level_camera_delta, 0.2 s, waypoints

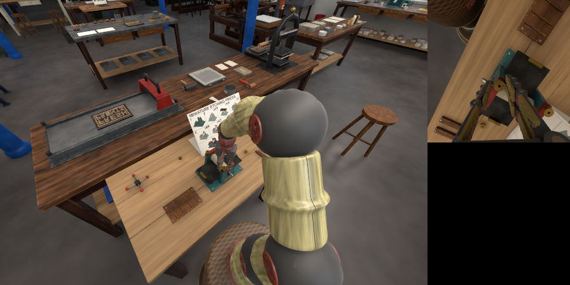R 58 745 484, 0 100 0, -95 0 31, 33. Base. Head -29 48. Camera 902, 0 75 66, 100 0 0

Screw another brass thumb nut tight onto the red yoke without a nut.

R500500501500445500500 B500500500
